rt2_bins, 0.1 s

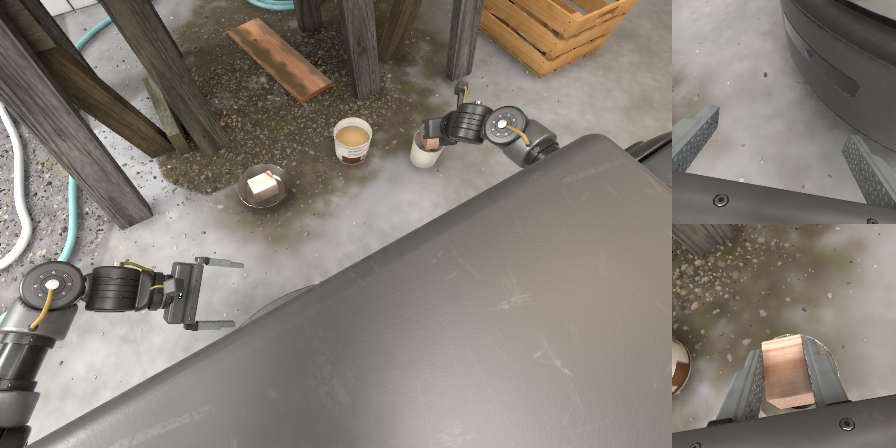R 511 -571 120, 61 -23 -76, -35 -94 0, 35. L 352 76 128, -30 -74 -61, -76 57 -32, 110. Camera 103 -31 803, 38 -22 -90, -50 -87 0

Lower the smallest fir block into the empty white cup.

0 128 128 119 128 128 128 197 128 128 128 128 128 128 0
